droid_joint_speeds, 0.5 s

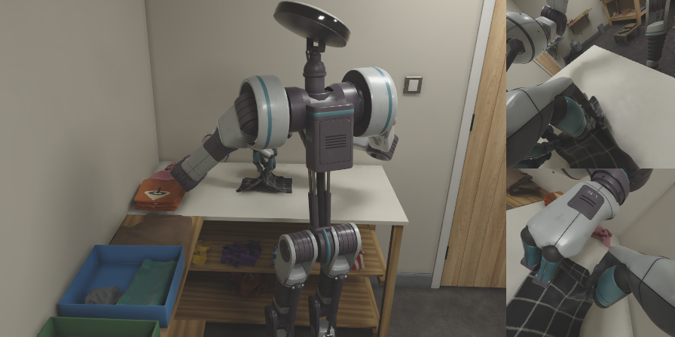R joints 50 35 -52 96 64 -62 -20, 665 -59 895, 1 0 -100, 46 89 0, 0, tips 18 49 152, 28 65 155, 6 64 154. L joints 50 25 -51 92 81 -88 -67, 567 -9 893, 0 1 -100, 46 89 1, 0, tips 23 -54 150, 30 -72 154, 6 -66 153. Torso joints 562. Base. Camera -1352 651 1815, 87 -28 -41, -30 -95 0

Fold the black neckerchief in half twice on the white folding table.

[0.12, 0.01, 0.04, 0.10, 0.05, -0.15, 0.09, 1.00, -0.001, 0.002, -0.001, 0.000, 0.000, 0.000, 0.000, 0.000, 0.000, 0.09, 0.02, 0.06, 0.12, 0.08, -0.11, 0.16, 1.00, 0.000, -0.002, -0.001, 0.001, 0.002, -0.001, 0.001, 0.002, -0.001, 0.000, 0.000, 0.000, 0.000]
